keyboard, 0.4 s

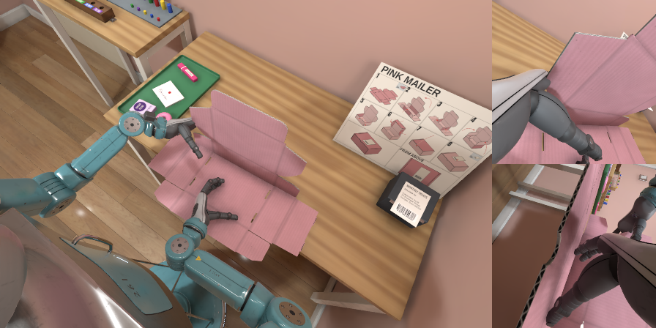R -42 738 250, 78 49 39, -42 -5 91, 96, tips 15 -13 122, 23 107 123, 4 107 125. L -91 644 396, 78 27 -56, -50 -26 -83, 96, tips 15 11 123, 21 -93 126, 4 -106 126. Base. Camera 1553, 2 89 45, 100 -2 0

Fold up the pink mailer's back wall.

R> index -3 -10 3 L> d23 f15 w33 i2 q1 j1 x17 thumb 0 -7 -1 index 0 7 -1 middle 0 11 0
